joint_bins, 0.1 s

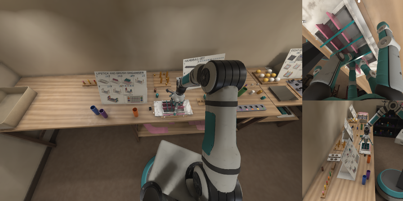R joints -22 45 100 1 37 84, 551 198 870, -5 -1 -100, 45 -89 -1, 2, tips 0 -8 146, 92 -30 144, 6 7 148, -6 7 148, -100 -33 140. Torso joints 742. Base. Camera 9 214 1676, 52 20 -83, 36 -93 0

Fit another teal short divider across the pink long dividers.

128 129 127 128 127 128 0 128 128 128 128 128 128 129 128 128 128 128 128 128 128 128 128 128 128 128
